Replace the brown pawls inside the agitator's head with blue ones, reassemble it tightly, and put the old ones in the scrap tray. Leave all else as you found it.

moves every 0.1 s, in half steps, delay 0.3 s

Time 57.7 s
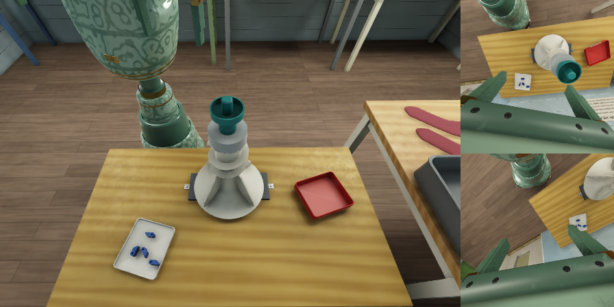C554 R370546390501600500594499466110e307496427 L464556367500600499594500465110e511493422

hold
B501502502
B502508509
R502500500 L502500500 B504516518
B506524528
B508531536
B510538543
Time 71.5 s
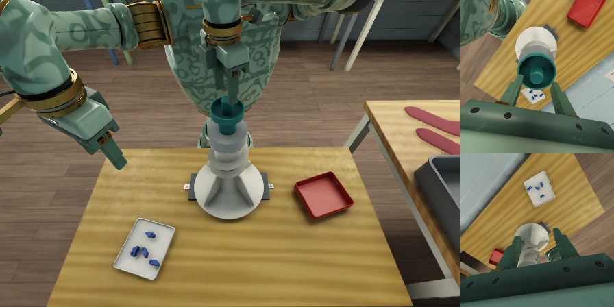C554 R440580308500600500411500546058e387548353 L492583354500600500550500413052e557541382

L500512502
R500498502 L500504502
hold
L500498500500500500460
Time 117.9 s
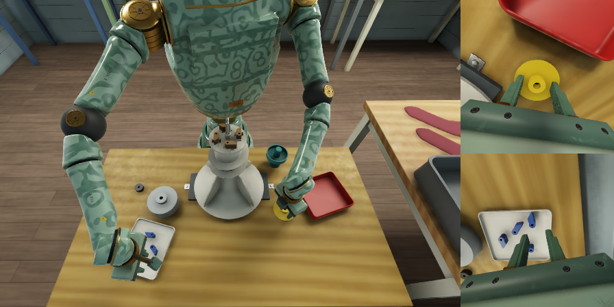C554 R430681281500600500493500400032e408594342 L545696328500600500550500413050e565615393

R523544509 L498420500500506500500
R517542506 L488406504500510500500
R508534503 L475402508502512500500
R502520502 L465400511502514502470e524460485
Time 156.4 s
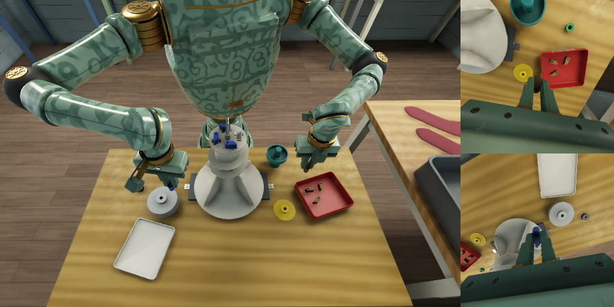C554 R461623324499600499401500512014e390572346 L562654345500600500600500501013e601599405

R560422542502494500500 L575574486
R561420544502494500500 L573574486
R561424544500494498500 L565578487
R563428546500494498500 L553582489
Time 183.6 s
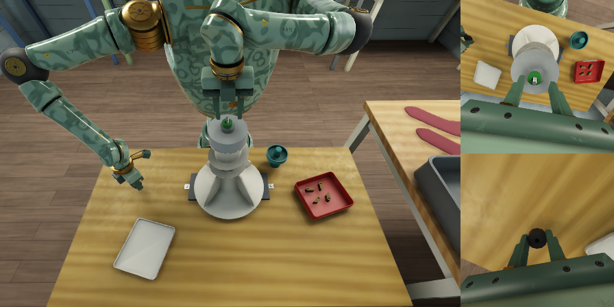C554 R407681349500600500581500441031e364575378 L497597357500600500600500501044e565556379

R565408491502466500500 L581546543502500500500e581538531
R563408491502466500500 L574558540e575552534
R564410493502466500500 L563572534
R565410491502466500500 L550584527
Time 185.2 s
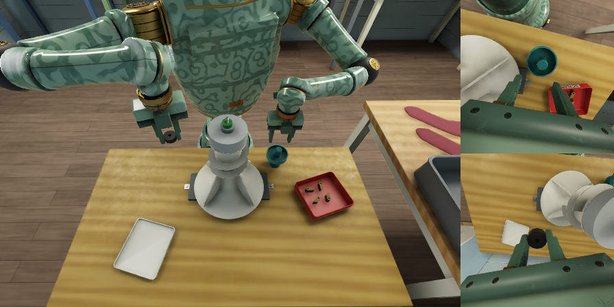C554 R460606344499600499593501537031e391558347 L540658379500600500600500501056e603609415

R598476521500464498500
R594490523500468498500
R580498521500474498500
R559502516500480498500
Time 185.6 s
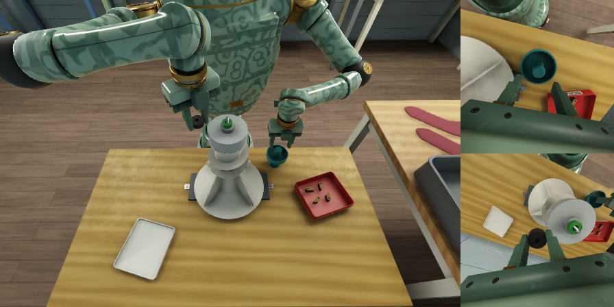C554 R483596347499600500576500565031e412551338 L541664379500600500600500501056e602612418

R534502510500488498500
R513502504
hold
hold
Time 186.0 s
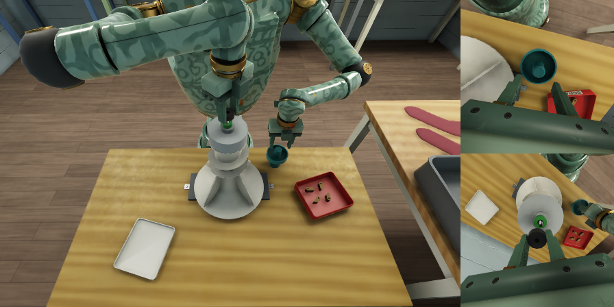C554 R496596351500600500565500576031e426549335 L541664379500600500600500501056e602612418

hold
R489502510500490500500 L501516508
R482506517500482500500 L502532514
R482510517500484500500 L500544514
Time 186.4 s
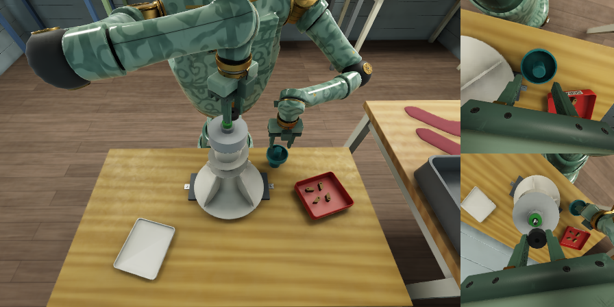C554 R497596351500600500565500576031e426549335 L541664379500600500600500501056e602612418

R488514514500488502500 L501550510
R493518507 L501544504
R498520502500498500500 L500530502500500500500
R500522500 L498514500
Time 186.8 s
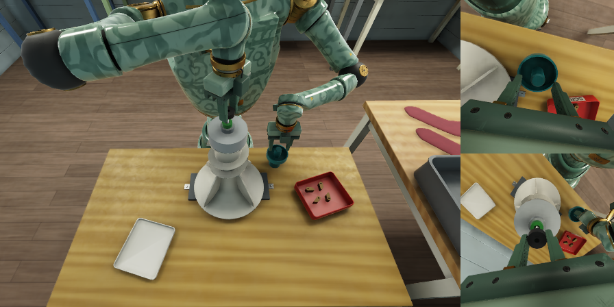C554 R493598354500600500556500583031e424550335 L542673382500600500600500501056e601617422

R498520502 L498504500
R498510502
R498504502
L500500502500500500460
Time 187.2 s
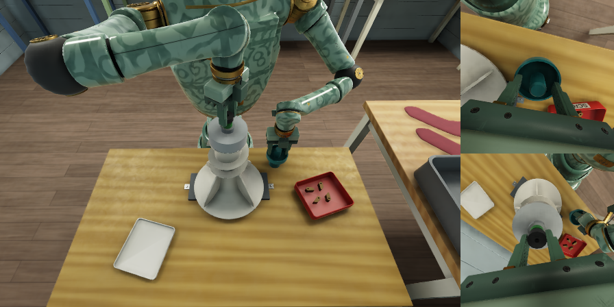C554 R493603354500600499555501583031e424552335 L542678381500600500600500501056e600619423

L500500502500500500460
L500500500500500500460
L500498500500500500490
L500498500500500500490
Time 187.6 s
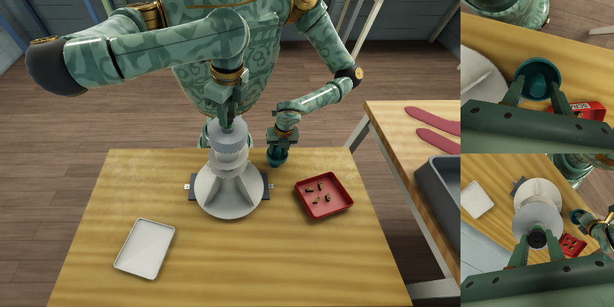C554 R493603354500600499555500583031e424552335 L542678382500600500600500501026e600619423

L500498500500500500490
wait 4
L498500500
hold
hold
hold
R498504502502526500500 L500480500
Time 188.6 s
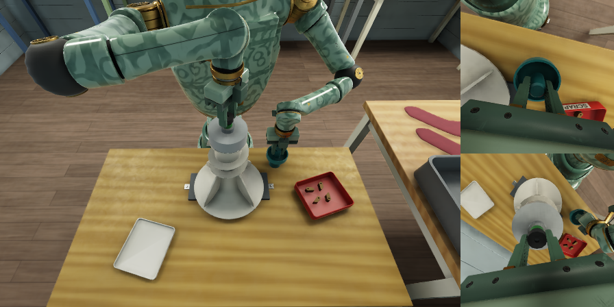C554 R493603354500600499555500583031e424552335 L542678382500600500600500501026e600619423

R498504502500556500500 L500456500
R498504502500582500500e505524495 L502432500
R498504502500600500500 L506414499
R498504502500610500500 L514402496
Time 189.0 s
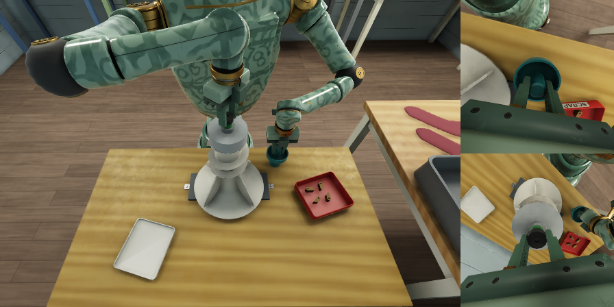C554 R493603354500600499571500571031e424553335 L542673382500600500600500501026e602617422

R501504504500610500500 L522398495e527436476
R501504504500610500500 L525398494
R501504504498610500500 L525400494
R501504504498610502500e507530495 L525398492
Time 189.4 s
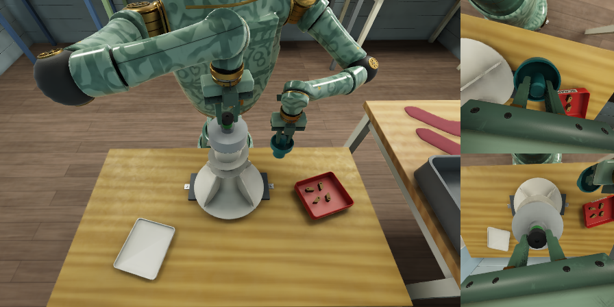C554 R493603354500600500600500491031e424558334 L545651381500600500600500501026e607605417

R501504504498610502500 L525398494
R503504504498610502500 L527396494
R503504504498608502500 L527398494e516422502
R503502504498610502500 L525404494500498500500e511430505
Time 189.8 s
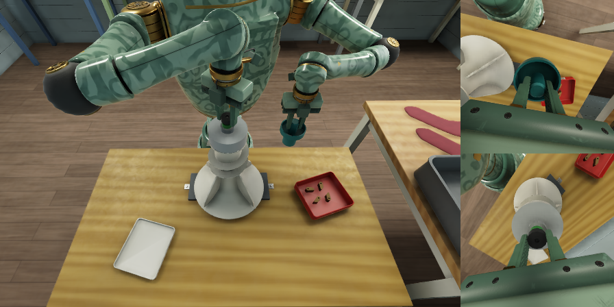C554 R493603354501600501569500428031e425564333 L550632380500600500600500501026e613587414

R503502504498610502500 L524412495e507434505
R503502504498610502500 L518430496
R502502502499610504500 L512452498
R502502502499608504500e508502499 L506476499
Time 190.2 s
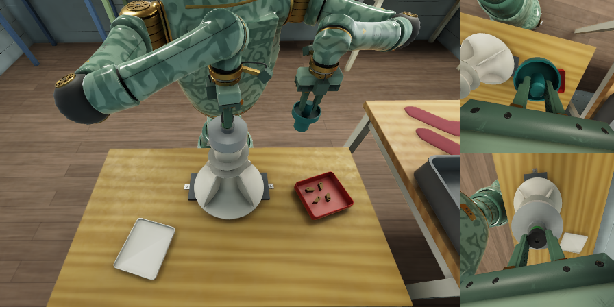C554 R493603354501600501485501401031e426569333 L555609379500600500600500501026e616572415

R502502502499610504500e504492499 L502492500
R502502502499610504500e506494499
R502502500499610504500e506498499
R502502500499610504500e506494499
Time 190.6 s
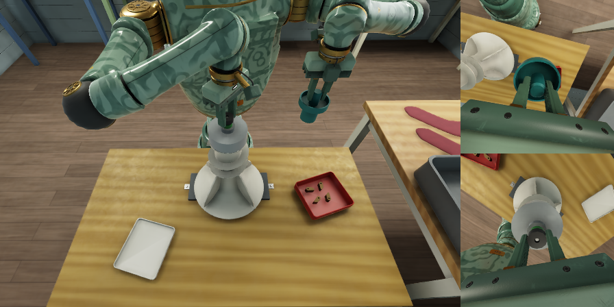C554 R493603354501600500418501443031e427571333 L556605378500600500600500501026e616567416

R502502500499610504500
R502502500499608504500e508500499
R500502500499608504500e504492499
R500502500501610504500e502490500
